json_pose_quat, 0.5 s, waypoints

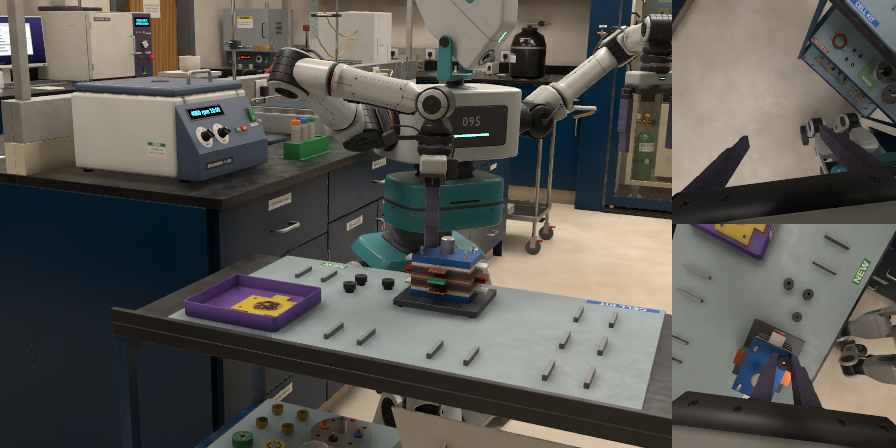R 442 -268 121, 0 0 -100, -85 53 0, 23. L 336 355 256, 0 0 -100, 0 -100 0, 128. Base. Camera 1742 -1033 521, -89 39 -24, 40 92 1
{"right": {"position": [0.442, -0.268, 0.121], "rotation": [0.001, -0.486, 0.874, -0.002], "gripper": 0.023}, "left": {"position": [0.336, 0.355, 0.256], "rotation": [0.000, -1.000, 0.000, 0.000], "gripper": 0.128}, "base": [0.000, 0.000, 0.000]}

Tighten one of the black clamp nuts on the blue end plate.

{"right": {"rotation": [0.001, -0.439, 0.898, -0.002], "gripper": 0.033}}
